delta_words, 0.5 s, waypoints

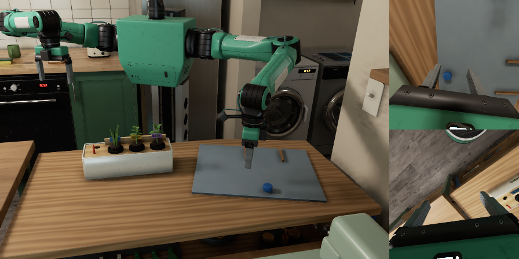R -513 373 1267, 0 100 0, 96 0 -27, 110. L 180 536 960, 0 100 0, 23 0 97, 58. Base. Camera 643, 1 41 91, 100 -2 0

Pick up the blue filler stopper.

R right 0 L right 63 down 53 near 27 cw 6 B500500500
